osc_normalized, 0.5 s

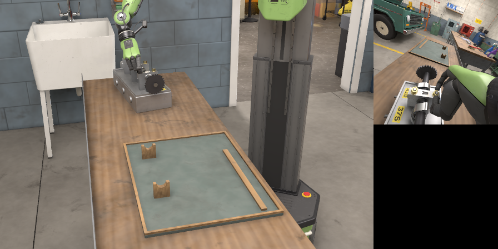R 427 -470 1000, -11 21 -97, 89 45 0, 6, tips 16 32 106, 19 61 109, 7 45 63, -11 43 55. Base. Camera 1910 307 1562, -84 -33 -43, -36 93 -1

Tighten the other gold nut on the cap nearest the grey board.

[0.000, 0.000, 0.000, 0.000, 0.000, 0.000, 0.77, 0.007, -0.008, -0.002, -0.011, 0.018, -0.004, 0.000, -0.008, 0.062, 0.007, -0.016, 0.054, 0.000, 0.000, 0.000]
